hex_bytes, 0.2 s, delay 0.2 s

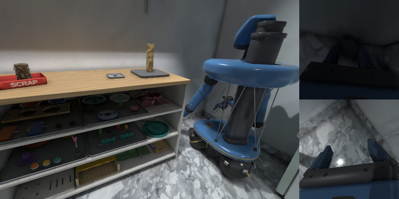R 843 688 1506, -4 79 61, 100 0 7, 94. L 132 971 1407, -58 75 -30, -46 0 89, 47. Base. Camera 996, 2 37 93, 100 -4 0

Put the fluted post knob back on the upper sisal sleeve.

8008008008008008000008587FF6667FE7F67FE9DF800800800
